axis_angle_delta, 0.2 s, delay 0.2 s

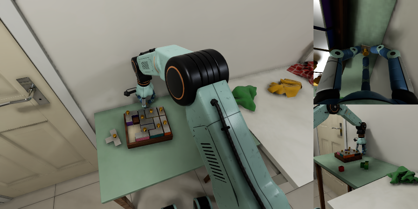R 584 133 29, 3 0 -100, 96 -29 3, 27, tips 0 -21 146, 18 11 146, -18 11 146. Base. Camera 53 193 638, 63 -15 -76, -22 -97 0

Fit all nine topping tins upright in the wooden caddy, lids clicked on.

position: 0.0 0.0 -0.2; rotation: 0.42 -0.90 0.14 0.1; gripper: 1.8; thumb: 0.0 0.5 0.0; index: -0.4 -0.3 0.0; middle: 0.3 -0.2 0.0
